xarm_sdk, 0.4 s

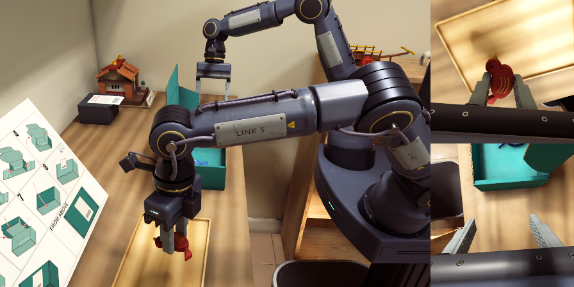R 511 -265 966, 3 38 -93, 100 -7 0, 80. L 598 326 929, 0 0 -100, -49 -87 1, 33. Base. Camera 567 791 1393, -6 -87 -49, -100 4 5
right.set_servo_cartesian([510.9, -265.1, 965.7, 180.0, -22.2, 86.0])
right.set_gripper_position(622)
left.set_servo_cartesian([598.3, 326.1, 928.6, 179.7, 0.1, -29.1])
left.set_gripper_position(257)
base.move(0.0, 0.0, 0.0)

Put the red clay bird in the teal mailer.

right.set_servo_cartesian([510.6, -265.4, 965.8, 180.0, -22.2, 86.0])
left.set_servo_cartesian([568.0, 244.1, 953.6, 179.6, 0.1, -31.7])
left.set_gripper_position(237)
base.move(0.0, 0.1, 0.0)
